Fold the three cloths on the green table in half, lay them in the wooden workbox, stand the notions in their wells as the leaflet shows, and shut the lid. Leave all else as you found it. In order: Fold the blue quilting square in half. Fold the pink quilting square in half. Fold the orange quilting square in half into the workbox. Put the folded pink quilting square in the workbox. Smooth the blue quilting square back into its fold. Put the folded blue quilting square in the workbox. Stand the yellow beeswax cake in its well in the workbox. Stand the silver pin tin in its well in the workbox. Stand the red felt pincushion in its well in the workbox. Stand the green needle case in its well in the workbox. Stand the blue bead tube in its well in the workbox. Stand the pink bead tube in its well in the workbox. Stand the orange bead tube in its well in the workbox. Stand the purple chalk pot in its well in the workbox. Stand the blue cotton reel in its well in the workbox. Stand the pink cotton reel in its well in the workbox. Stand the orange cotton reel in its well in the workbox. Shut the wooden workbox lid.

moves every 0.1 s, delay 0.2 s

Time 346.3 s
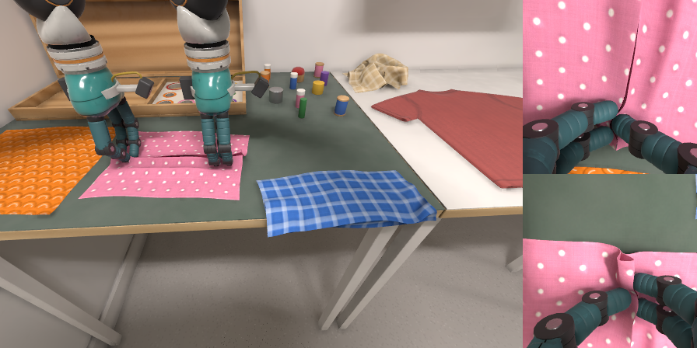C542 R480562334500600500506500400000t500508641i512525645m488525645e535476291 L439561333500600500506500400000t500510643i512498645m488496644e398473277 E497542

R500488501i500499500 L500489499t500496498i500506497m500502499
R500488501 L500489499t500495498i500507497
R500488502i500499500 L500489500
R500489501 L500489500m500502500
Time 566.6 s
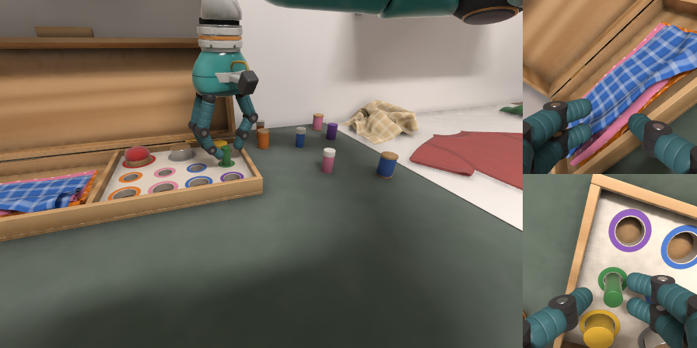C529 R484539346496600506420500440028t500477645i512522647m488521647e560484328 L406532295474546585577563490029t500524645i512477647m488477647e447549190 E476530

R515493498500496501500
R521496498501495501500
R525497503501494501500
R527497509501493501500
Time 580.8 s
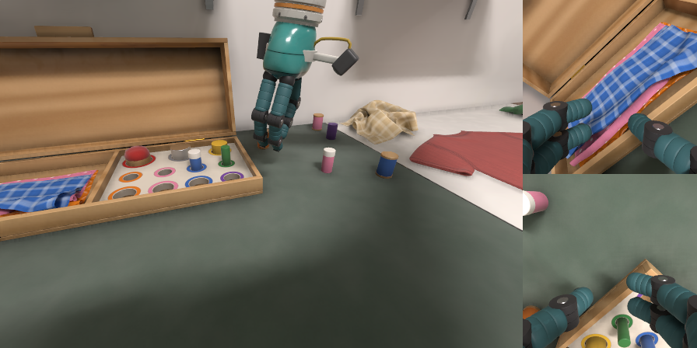C529 R508532339487599506455500411028t500477646i512522647m488522647e587478323 L406532295474546585577563490029t500524645i512477647m488477647e446549190 E476530

R531499512e523485489
R528499510
R526499509
R523500508499501500500
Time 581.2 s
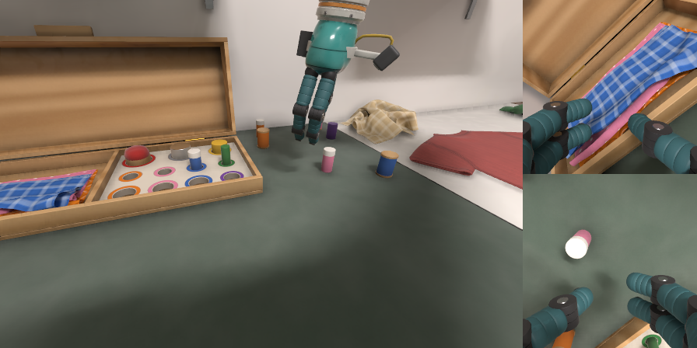C529 R521531344488599507454500411028t500477646i512522647m488522647e599473318 L405531295474546585577563490029t500524645i512477647m488477647e446549190 E476530

R518499507
R510500504
hold
hold
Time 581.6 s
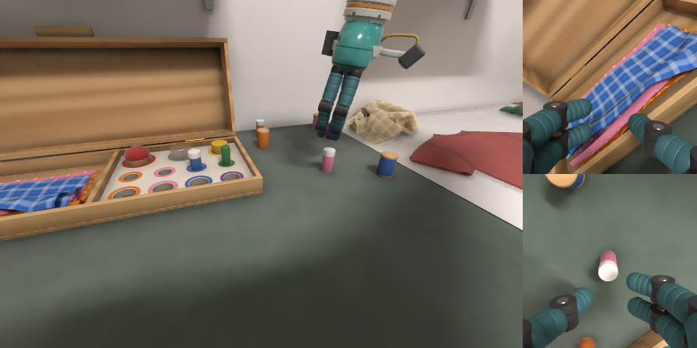C529 R530531347488599506453500412028t500477646i512522647m488522647e605469314 L405532295474546585577563490029t500524645i512477647m488477647e446549190 E476530

R500500500
hold
R500502500
R500504500
R500506501
R500507501
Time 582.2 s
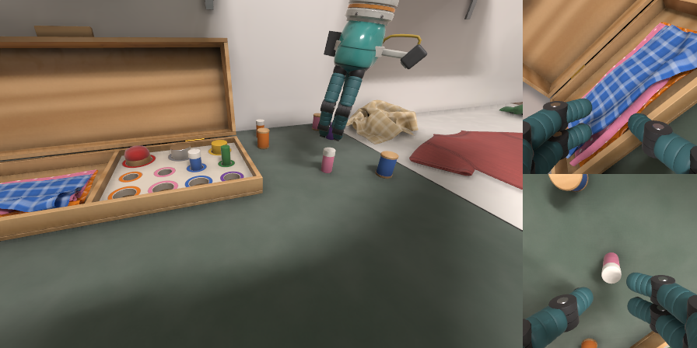C529 R531532347488599506453500412028t500477646i512522647m488522647e606469313 L406532295474546585577563490029t500524645i512477647m488477647e446549190 E476530

R500508500
R500508500
R500509500
R500510500
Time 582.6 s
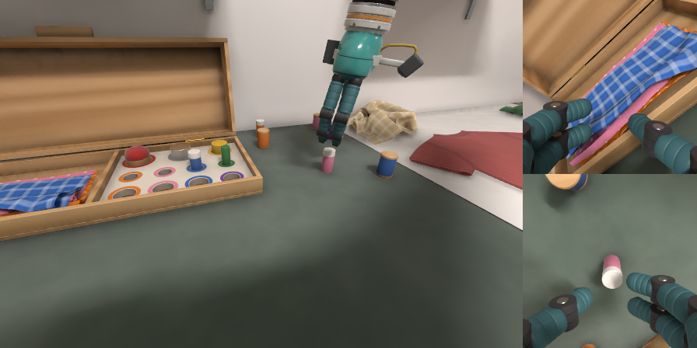C529 R531534347488599506453500411028t500477646i512522647m488522647e606470313 L406532295474546585577563490029t500524645i512477647m488477647e446549190 E476530

R501510501
R500509501
R500508500
R500507499
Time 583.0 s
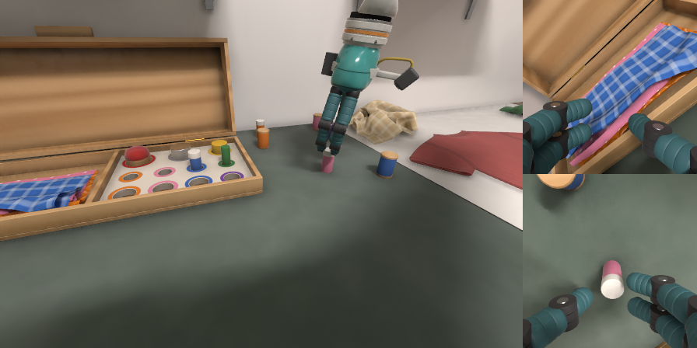C529 R531539347488599506453500412028t500477646i512522647m488522647e605472313 L406532295474546585577563490029t500524645i512477647m488477647e446549190 E476530

R500506500
R500505500
hold
hold
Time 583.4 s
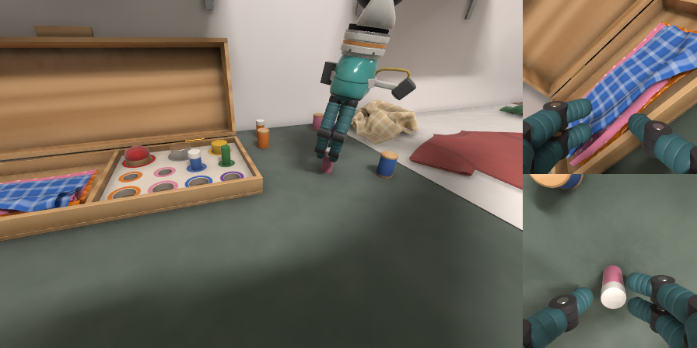C529 R531542347488599506453500412028t500477646i512522647m488522647e605474313 L406532295474546585577563490029t500524645i512477647m488477647e446549190 E476530

hold
Rt500505500i500495500m500494499
hold
Rt500505500i500495500m500494500
Rt500505500i500495500m500495500
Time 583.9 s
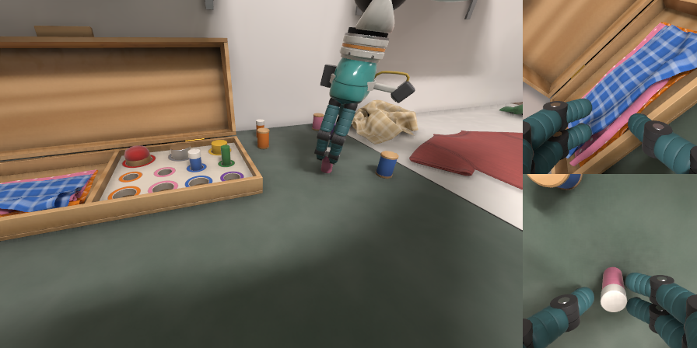C529 R531542347488599506453500412023t500480646i512520647m488520647e605474313 L406532295474546585577563490029t500524645i512477647m488477647e446549190 E476530

Rt500505500i500495500m500495500
Rt500505500i500495500m500494500
Rt500502499i500499499m500498499
Rt500505497i500497498m500496498
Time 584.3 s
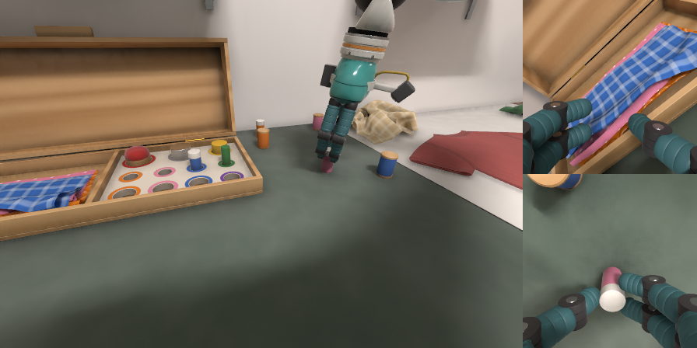C529 R531542347488599506453500412014t500484646i512515647m488515647e605474313 L406532295474546585577563490029t500524645i512477647m488477647e446549190 E476530

Rt500506497i500496498m500495498
Rm500495498
hold
hold
